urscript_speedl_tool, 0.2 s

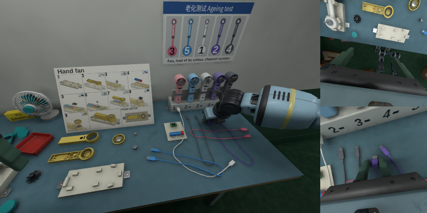R 248 434 442, -6 89 46, 99 -1 14, 30. L -321 217 103, 0 100 0, 99 0 10, 110. Base. Camera 452, 0 61 79, 100 0 0

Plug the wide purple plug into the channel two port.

speedl(in_tool([-0.005, 0.000, 0.005, 0.02, 0.58, 0.02]), a=5) # right
rq_move(186) # right
speedl(in_tool([0.000, 0.000, 0.000, 0.00, 0.00, 0.00]), a=5) # left
rq_move(0) # left
set_base([0.000, 0.000, 0.00])
